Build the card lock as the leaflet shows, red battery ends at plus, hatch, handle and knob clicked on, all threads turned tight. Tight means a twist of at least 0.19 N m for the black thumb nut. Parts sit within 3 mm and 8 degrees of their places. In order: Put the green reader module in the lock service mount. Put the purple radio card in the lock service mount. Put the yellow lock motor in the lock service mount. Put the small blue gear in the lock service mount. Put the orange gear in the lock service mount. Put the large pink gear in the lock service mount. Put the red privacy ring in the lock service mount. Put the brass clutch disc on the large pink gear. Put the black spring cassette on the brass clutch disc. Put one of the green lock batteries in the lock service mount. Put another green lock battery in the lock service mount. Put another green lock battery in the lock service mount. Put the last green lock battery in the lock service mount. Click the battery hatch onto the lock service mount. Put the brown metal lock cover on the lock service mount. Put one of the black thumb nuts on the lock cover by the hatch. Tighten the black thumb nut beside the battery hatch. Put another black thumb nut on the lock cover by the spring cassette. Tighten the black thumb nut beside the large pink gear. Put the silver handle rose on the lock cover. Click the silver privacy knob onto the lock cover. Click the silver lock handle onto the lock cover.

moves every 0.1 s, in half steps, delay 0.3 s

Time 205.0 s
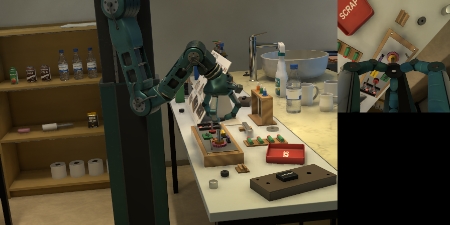C515 R540606603500600499401500485033t500476636i522512635m478512636e478590626

Ri495493496m504493496
Ri495493496m504493496
R500500500i495493496m504493496
Ri495493496m504493496
Ri495493496m504493496
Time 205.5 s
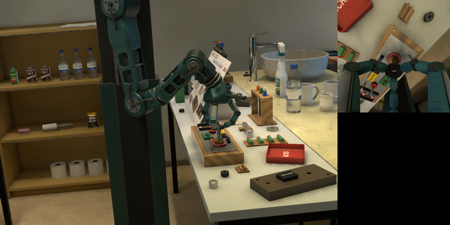C515 R540612605500600500401500484033t500476636i522512635m478512636e474591629

Ri495493496m504493496
Ri495493496m504493496
Ri495493496m504493496
Ri495493496m504493496
Rt500506496i496493496m504493496
R500500500503498500500i496493496m504493496
R500502497508498504500i496493497m504493497
R502502496512500506500t500505497i496493497m504493497
R502502496515502506500i496493497m504493497
R500504497512500506500t500506497i496493497m504493497
R499508498i496493497m504493497
